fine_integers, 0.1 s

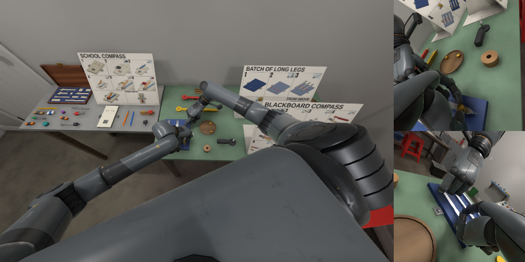R 516 -181 20, -2 15 -99, -12 98 15, 0, tips 35 77 94, 30 111 120, 6 40 65, -13 37 60. L 412 -82 26, -3 12 -99, -36 92 12, 3, tips 17 -31 108, 25 -57 109, 6 -44 68, -13 -41 61. Base. Head -24 61. Camera 109 -26 696, 44 -19 -88, -40 -92 0
51556,-18069,2009,1931,-31175,-2311,0,3538,7717,9449,2964,11109,12030,560,4014,6483,-1299,3735,5963,41217,-8207,2592,5808,-30700,-1936,316,1685,-3082,10769,2482,-5672,10895,560,-4423,6778,-1332,-4117,6060,0,0,0,-4130,10726

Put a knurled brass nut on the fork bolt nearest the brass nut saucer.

51559,-18085,1781,1925,-31190,-2183,25,3532,7710,9447,2966,10834,12128,560,4016,6473,-1280,3739,5954,41216,-8299,2579,3527,-31135,-1950,8,1748,-3336,10687,2482,-5377,10718,560,-4423,6789,-1347,-4113,6071,-1,-1,1,-4123,10725
